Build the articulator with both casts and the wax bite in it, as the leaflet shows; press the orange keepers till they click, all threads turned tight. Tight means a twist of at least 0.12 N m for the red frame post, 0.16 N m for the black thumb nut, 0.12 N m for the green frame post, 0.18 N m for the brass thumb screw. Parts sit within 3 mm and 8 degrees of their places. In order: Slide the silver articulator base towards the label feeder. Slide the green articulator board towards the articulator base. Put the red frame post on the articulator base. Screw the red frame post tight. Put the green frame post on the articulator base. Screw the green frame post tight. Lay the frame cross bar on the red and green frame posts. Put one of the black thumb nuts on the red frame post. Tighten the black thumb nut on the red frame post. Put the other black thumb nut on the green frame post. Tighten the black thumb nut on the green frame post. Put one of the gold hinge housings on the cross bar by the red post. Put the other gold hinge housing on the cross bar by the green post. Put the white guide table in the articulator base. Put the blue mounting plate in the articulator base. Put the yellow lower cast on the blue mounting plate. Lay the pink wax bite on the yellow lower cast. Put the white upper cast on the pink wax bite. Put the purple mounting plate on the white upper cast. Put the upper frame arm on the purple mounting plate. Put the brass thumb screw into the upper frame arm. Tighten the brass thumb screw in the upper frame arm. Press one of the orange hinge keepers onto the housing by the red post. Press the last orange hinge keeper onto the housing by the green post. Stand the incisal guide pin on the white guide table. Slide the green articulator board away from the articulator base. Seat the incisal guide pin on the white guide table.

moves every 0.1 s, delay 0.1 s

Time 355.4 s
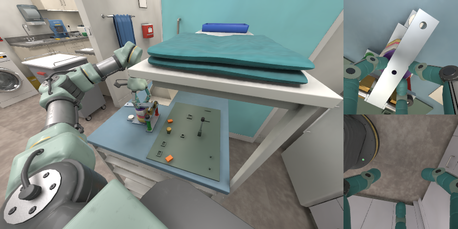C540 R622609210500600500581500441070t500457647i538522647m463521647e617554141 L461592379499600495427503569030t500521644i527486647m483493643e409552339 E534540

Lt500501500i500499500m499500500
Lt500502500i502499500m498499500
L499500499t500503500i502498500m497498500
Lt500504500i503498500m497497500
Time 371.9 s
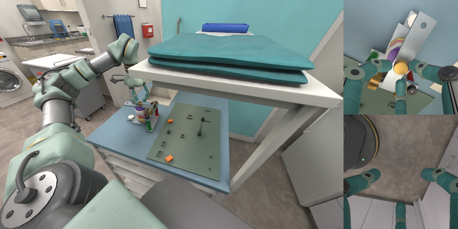C540 R622609211500600500581500441070t500457647i538522647m463521647e617554141 L460585377500600500425500566031t500523647i520488646m480488646e407550338 E534540

L499499500500430500500
L500499499500431500500e502498501
L500499499500431500500
L500498499500431500500e502498501
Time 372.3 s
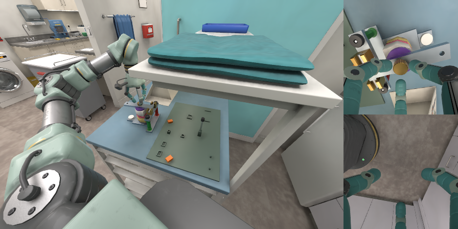C540 R622609210500600500581500441070t500457647i538522647m463521647e617554141 L460585377500600500400500491031t500523647i520488646m480488646e407551338 E534540

L499501499500439500500
L499506499500456500500
L499508499500474500500
L499506499500488500500
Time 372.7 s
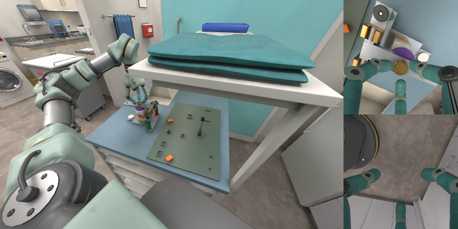C540 R622608211500600500581500441070t500457647i538522647m463521647e617554141 L460585377500600500430500428031t500523647i520488646m480488646e407551338 E534540

hold
hold
Lt500495500i496502500m504502500
hold
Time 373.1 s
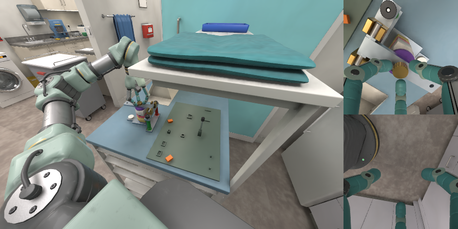C540 R622608210500600500581500441070t500457647i538522647m463521647e617554141 L460587377500600500438500421031t500523647i520488646m480488646e407552338 E534540

Lt500495500i496502500m504502500
Lt500498499i498501499m502501499
Lt500494497i493504496m507504496
Lt500491495i488507494m512507494
Lt500490495i487508493m512507493
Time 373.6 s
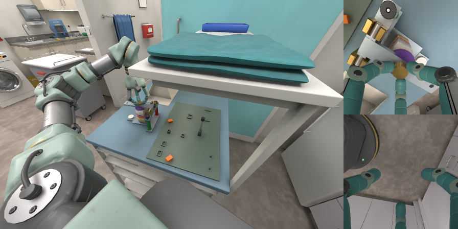C540 R622608211500600500581500441070t500457647i538522647m463521647e617554141 L460587377500600500438500422022t500518646i517490646m484490646e407552338 E534540

L500498499m512507494
hold
hold
hold
